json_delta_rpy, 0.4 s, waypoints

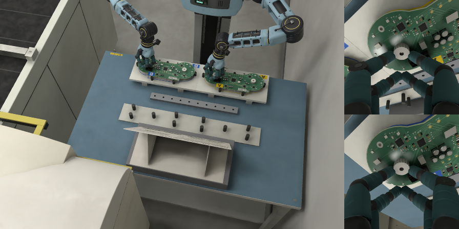R 396 -279 79, 19 -12 -97, 53 84 0, 19, tips 18 -17 131, 19 18 131, -19 6 127, -19 -7 127. L 393 76 80, 19 -12 -97, 53 84 0, 19, tips 19 17 130, 19 -17 131, -19 -6 127, -19 7 127. Base. Camera 1472 163 1526, -49 -14 -86, -23 97 -3

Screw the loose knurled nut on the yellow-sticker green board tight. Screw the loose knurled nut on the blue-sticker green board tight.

{"right": {"position": {"x": -1.5, "y": 1.1, "z": 2.3}, "rotation": {"roll": 0.1, "pitch": 0.2, "yaw": 0.2}, "grip": 0.68, "thumb": {"thumb_x": 1.0, "thumb_y": -32.6, "thumb_z": -0.1}, "index": {"index_x": 0.0, "index_y": 33.4, "index_z": 0.1}, "middle": {"middle_x": 0.0, "middle_y": 39.8, "middle_z": 4.1}, "ring": {"ring_x": 0.0, "ring_y": -37.6, "ring_z": 4.2}}, "left": {"position": {"x": -2.2, "y": 1.1, "z": 7.8}, "rotation": {"roll": 0.1, "pitch": 0.2, "yaw": 0.2}, "grip": 0.68, "thumb": {"thumb_x": 0.0, "thumb_y": 33.8, "thumb_z": 0.0}, "index": {"index_x": 0.0, "index_y": -31.6, "index_z": 0.0}, "middle": {"middle_x": 0.0, "middle_y": -39.1, "middle_z": 4.2}, "ring": {"ring_x": 0.0, "ring_y": 37.7, "ring_z": 4.2}}, "base": {"forward": -0.1, "left": 0.0, "turn_left": 0.0}}
